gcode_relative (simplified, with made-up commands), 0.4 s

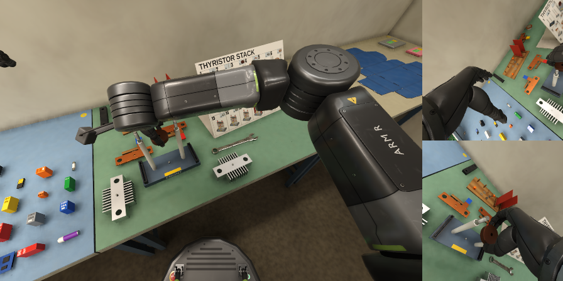R 421 160 181, 8 -15 -98, 90 44 1, 44, tips 14 14 125, 23 73 125, 6 73 125, -10 43 56, -22 42 51. L 370 407 399, 0 0 -100, -100 0 0, 96, tips 15 12 123, 21 -106 124, 4 -106 125, -13 -107 122, -28 -104 102. Base. Head 0 48. Camera 104 4 560, 62 0 -79, 0 -100 0

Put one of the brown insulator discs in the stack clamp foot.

T1 G91 G1 X0.4 Y0.2 Z-74.7 A0.0 B0.0 C0.0 S29.1
